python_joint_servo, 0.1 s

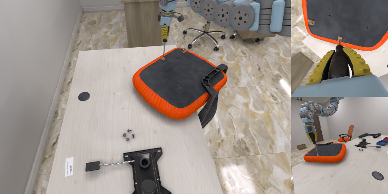R joints -5 22 -2 9 -2 -33 -38, 791 91 244, 0 0 -100, -73 69 0, 17. Torso joints 422. Base. Camera -20 592 854, 57 -25 -78, -43 -90 -2
arm.servo_j([-0.089, 0.381, -0.032, 0.151, -0.029, -0.583, -0.671])
arm.gripper.move(0.017)
torso.move(0.422)
base.move(0.000, 0.000, 0.000)

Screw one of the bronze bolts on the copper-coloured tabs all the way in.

arm.servo_j([-0.106, 0.380, -0.020, 0.153, -0.020, -0.583, -0.489])
arm.gripper.move(0.004)
